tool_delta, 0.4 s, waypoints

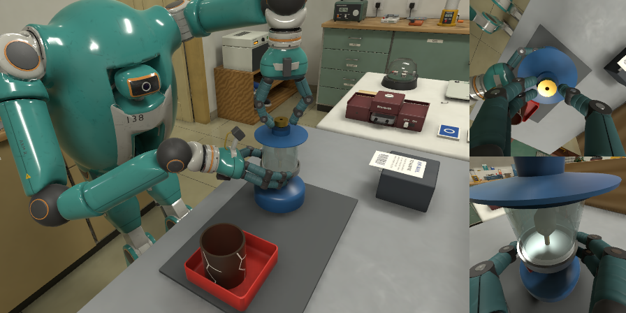R 74 398 592, 91 33 24, 25 1 -97, 82, tips 0 -52 145, 12 50 146, -12 45 146. L 85 278 594, -1 100 0, 100 1 2, 32, tips 0 25 146, 12 -24 147, -12 -24 147. Base. Camera 500, -3 53 85, 100 5 0

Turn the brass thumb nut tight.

R500500500500500499485t500516500i500484499m500492500 L502500499500500408501t500499500i500500500m500500500 B500500500
